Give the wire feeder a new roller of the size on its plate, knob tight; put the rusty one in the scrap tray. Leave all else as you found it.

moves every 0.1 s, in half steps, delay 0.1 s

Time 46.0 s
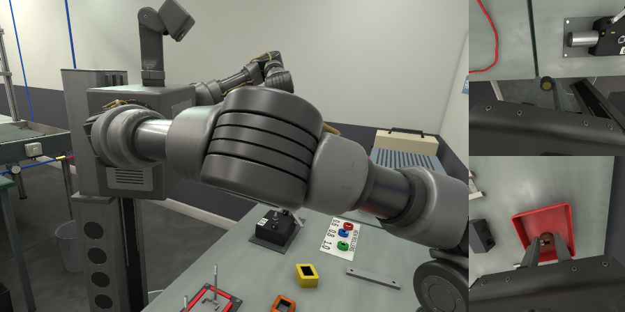C518 R563615307500600500587500451029e505524310 L541585472500600500429500430026e533496529

R500512500
hold
hold
R500498502
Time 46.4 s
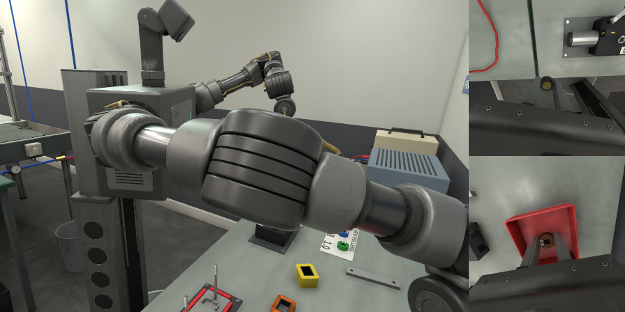C518 R563617306500600500587500451029e505525310 L541585472500600500429500430026e533496529

hold
hold
hold
R500498502
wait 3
R500500500500500500510
R500500500500500500508
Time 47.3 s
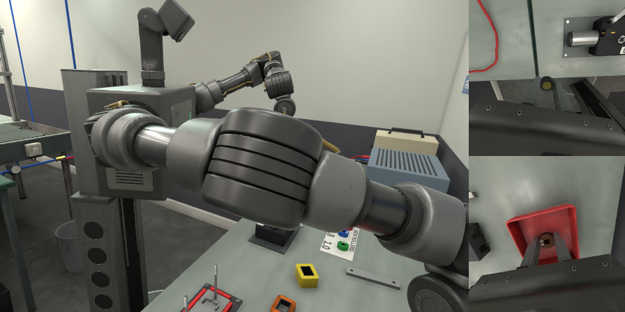C518 R563617307500600500587500451029e505525310 L541585472500600500429500430026e533496529

hold
hold
R500486500
R500462500
